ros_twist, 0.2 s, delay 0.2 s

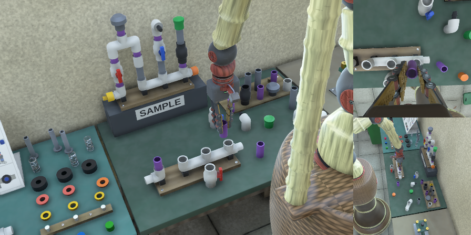R 444 144 169, 0 0 -100, 4 -100 0, 24. Base. Camera -493 565 1087, 73 -21 -65, -34 -94 -9

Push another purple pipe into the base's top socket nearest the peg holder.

twist: {linear: {x: -0.001, y: -0.003, z: -0.009}, angular: {x: 0.00, y: 0.00, z: 0.00}}
gripper: {position: 0.000}
cmd_vel: {linear: {x: 0.000, y: 0.000}, angular: {z: 0.00}}
